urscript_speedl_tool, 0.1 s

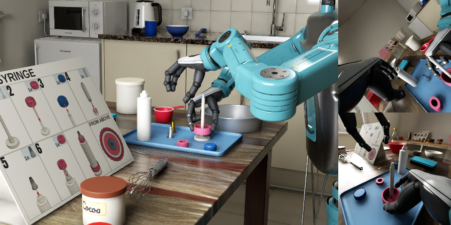R 104 389 1462, 0 79 -61, -100 -1 0, 29, tips 16 16 124, 16 75 125, 6 45 63. L 32 268 1375, -37 92 16, 65 38 -66, 44, tips 15 -17 124, 21 -76 125, 4 -77 125. Base. Camera 429, 0 23 97, 100 -1 0

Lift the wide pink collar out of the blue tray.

speedl(in_tool([0.000, 0.000, 0.000, 0.00, 0.00, 0.00]), a=5) # right
rq_move(217) # right
set_thumb([0.000, 0.000, 0.000]) # right
set_index([0.000, 0.000, 0.000]) # right
set_middle([0.000, 0.000, 0.000]) # right
speedl(in_tool([0.000, 0.000, 0.000, 0.00, 0.00, 0.00]), a=5) # left
rq_move(139) # left
set_thumb([0.000, 0.000, 0.000]) # left
set_index([0.000, 0.000, 0.000]) # left
set_middle([0.000, 0.000, 0.000]) # left
set_base([0.000, 0.000, 0.00])
